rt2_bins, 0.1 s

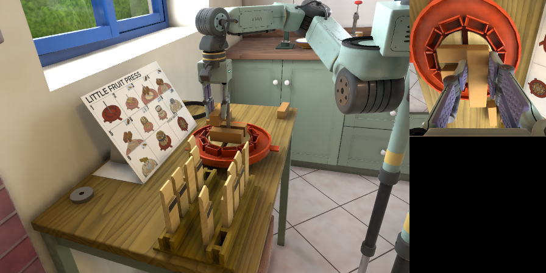R 600 -23 932, 0 2 -100, 100 0 0, 28. Base. Camera 329 721 1259, 35 -82 -46, -93 -36 -7

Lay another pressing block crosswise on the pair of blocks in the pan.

0 127 128 126 128 128 128 255 128 128 128
